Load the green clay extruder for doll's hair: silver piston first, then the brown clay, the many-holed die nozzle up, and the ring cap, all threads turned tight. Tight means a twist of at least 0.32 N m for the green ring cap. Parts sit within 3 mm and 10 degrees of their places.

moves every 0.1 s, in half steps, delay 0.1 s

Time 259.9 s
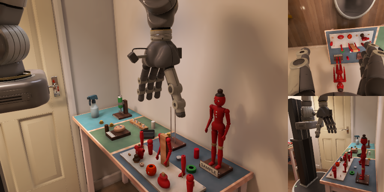C517 R509555406500600500457500591152t500408676i530590678m500590678r470590678e434422411

hold
B502500505
B506500519
B511500536
R502500504 B516501551
R500500504 B519501561
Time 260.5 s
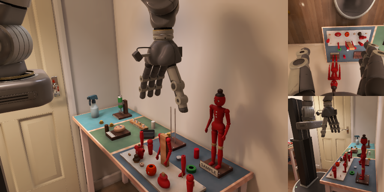C517 R513555420500600500449500586152t500408676i530590678m500590678r470590678e438422418

R500500504 B520501563
B520501560
B517501553
B513501540
B507500523
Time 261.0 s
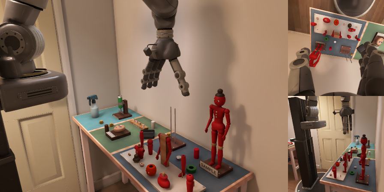C517 R516556454500600500432500573152t500408676i530590678m500590678r470590678e443422436

R500500496
R500500494
hold
hold
hold
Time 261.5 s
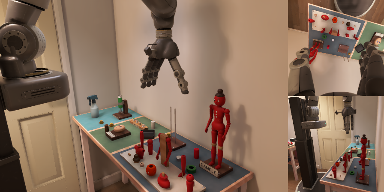C517 R516556455500600500431500572152t500408676i530590678m500590678r470590678e443422437

hold
R504502500500516500500t500503500i500497500m500497500r500497500
R508504502500532500500t500511500i500489500m500489500r500489500
R510506504500538500500t500511500i500488500m500488500r500488500
R510508504502538500500t500510499i500489499m500489499r500489499
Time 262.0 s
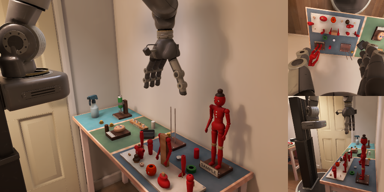C517 R517556456500600500446500584141t500416677i530580679m500580679r470580679e445423438

R510508502502538500500t500508499i500490499m500490499r500490499
R510508504500538500500t500507500i500489500m500489500r500489500
R510508504500538500500t500506500i500488500m500488500r500488500
R510508504500538500500t500507500i500488500m500488500r500488500
R510508504500538500500t500508500i500488500m500488500r500488500
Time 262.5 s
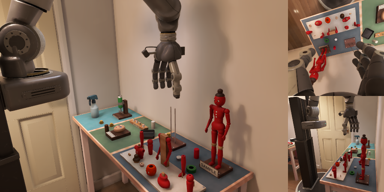C517 R520559457500600501481499598114t500427676i530564678m500564678r470564678e447424441

R512510505502538500500t500508499i500488500m500488500r500488500
R512512505502538500500t500509499i500488500m500488500r500488500
R510514502500538500500t500510499i500488500m500488500r500488500
R510514502500536500500t500510500i500488500m500488500r500488500
R510514504500536500500t500511500i500488500m500488500r500488500
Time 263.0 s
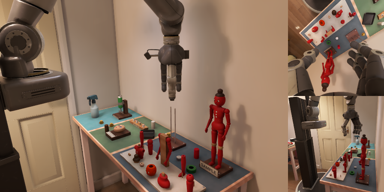C517 R523562458500600501517499598084t500439676i530546678m500546678r470546678e451427444

R512516505502538498500t500511500i500488500m500488500r500488500
R512516503502538498500t500511500i500488500m500488500r500488500
R508518502500538500500t500512500i500490500m500490500r500490500
R508520502500538500500t500512500i500495500m500495500r500495500
R508520504500536498500t500512500i500497500m500497500r500497500
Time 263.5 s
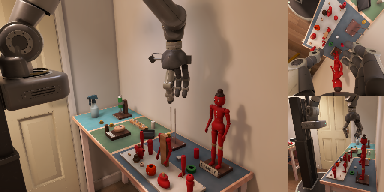C517 R526567459501600502552498586053t500455676i530530678m500530678r470530678e454430448

R508522502500536498500t500512500
R506524502500538500500t500508500i500499500m500499500r500499500
R506524502500538500500t500506499i500495499m500495499r500495499
R506526502502538498500t500503500i500499500m500499500r500499500
R506526502502538498500t500506499i500497500m500498500r500498500
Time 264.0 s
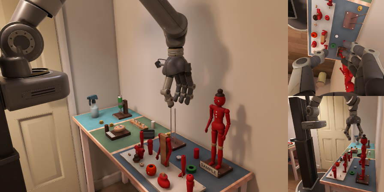C517 R528574460502600502579497561038t500466675i530527678m500527678r470527678e458434453

R506528502500538500500t500514497i500494499m500494499r500494499
R506530504500536500500t500501500i500501500m500501500r500501500
R504532502500536498500t500499501
R502532500500538498500
R500534500500538498500
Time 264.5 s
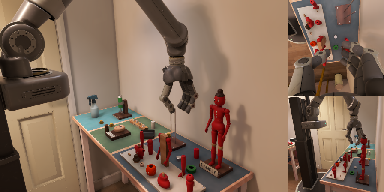C517 R529582460503600501596497529034t500470675i530527678m500527678r470527678e462439459

R502536502500538498500
R502538500500538500500
R502538500500538500500
R502540502500538498500
R502542502500538498500e513532529
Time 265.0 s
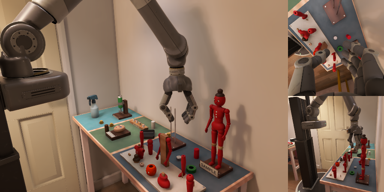C517 R530593460504600500600496493035t500470676i530528678m500528678r470528678e466446465

R502544502500536498500e515534529
R502544500500536498500e515534525
R500546500500538498500
R498550500500538500500
R500552500500538500500
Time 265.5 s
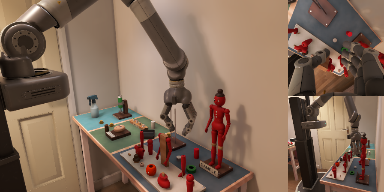C517 R530606460504600498590496458035t500470676i530528678m500528678r470528678e470457473

R502554500500538498500
R500556500500538498500
R498554502500536498500
R500546502500536498500
R500536500500536500500
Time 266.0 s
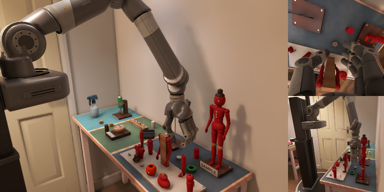C517 R530620461503600497569495428035t500470676i530528678m500528678r470528678e474469478

R500526500500522500500
R500518500
R500510500
hold
hold
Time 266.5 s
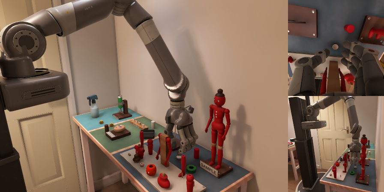C517 R530625461503600496562495422035t500470676i530528678m500528678r470528678e476474480

R498512500
R498524500
R498538500
R500546500
R500540500
R500528500
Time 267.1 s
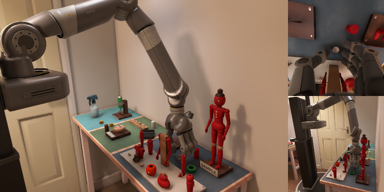C517 R530634461503600496562495422035t500470676i530528678m500528678r470528678e479481479

R498514500
hold
hold
hold
Rt500508500i500492500m500493500r500493500
Rt500512500i500489500m500489500r500489500
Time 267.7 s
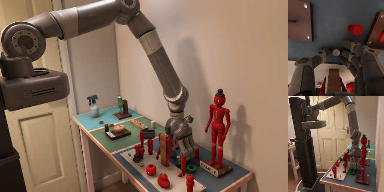C517 R530636461503600496562495422035t500470676i530528678m500528678r470528678e480482479

Ri500489500m500489500r500489500
Rt500503499i500499500m500499500r500499500
Rt500504498i500500499m500499499r500500499
Rm500498498
R500490500t500505499i500498500m500495499r500498500
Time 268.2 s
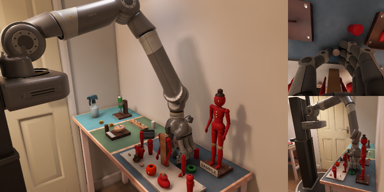C517 R530636461503600496562495422020t500478675i530519677m500522678r470520677e480482479

R500470500i500498500r500498500
R500442502500498500500
R498416508500492500500m500494498
R493400514500484500500t500504499i500499500m500493498r500499500
R487394519498476500500
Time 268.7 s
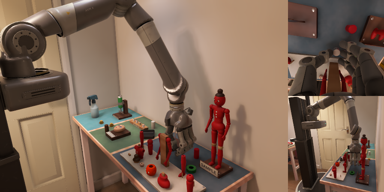C517 R529622462504600497565495424019t500479676i530517677m500522678r470518677e473468479

R483396527498472500500
R480400537500472502500
R476406545500472502500
R472412555498472502500
R465420565498472500500
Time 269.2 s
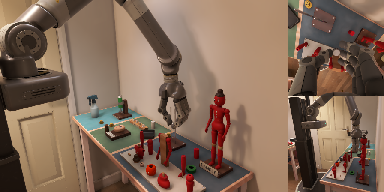C517 R524594471505600498582494444019t500479676i530517677m500522678r470517677e456448480

R459430572498472500500e429456515
R457438578500474502500e433464515
R454448584500474502500
R454458586500472500500
R452466590500472500500
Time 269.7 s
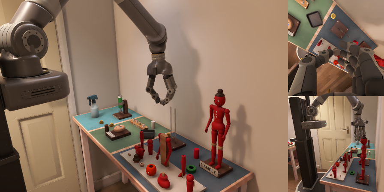C517 R512577492506600499594494467019t500479676i530517677m500522678r470517677e438437483

R450474592500472502500
R450482594498472502500
R450488594500474500500
R448492596500474500500
R448496596500472500500
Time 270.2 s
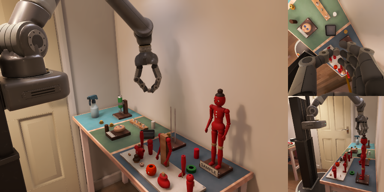C517 R498571518506600499600494492019t500479676i530517677m500522678r470517677e427436488

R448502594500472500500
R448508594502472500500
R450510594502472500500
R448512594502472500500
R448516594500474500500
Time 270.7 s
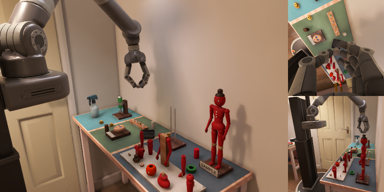C517 R484572544506600501598494519019t500479676i530517677m500522678r470517677e421441495

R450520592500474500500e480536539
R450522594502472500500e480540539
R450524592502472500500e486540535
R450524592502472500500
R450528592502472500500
